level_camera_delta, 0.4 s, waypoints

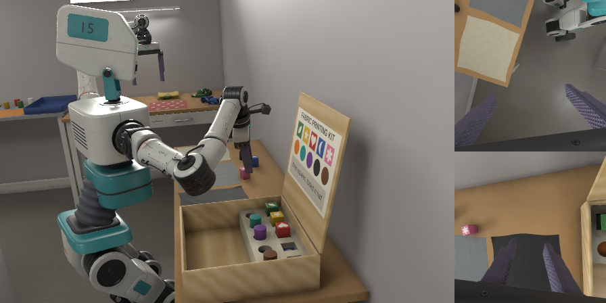R 46 467 1208, 14 94 31, -7 32 -94, 49. L -380 264 1820, 0 100 -1, -82 -1 -57, 128. Base. Camera 642, -2 33 94, 100 5 0

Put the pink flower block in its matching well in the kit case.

R482525617531486526500 L500500500 B500500500
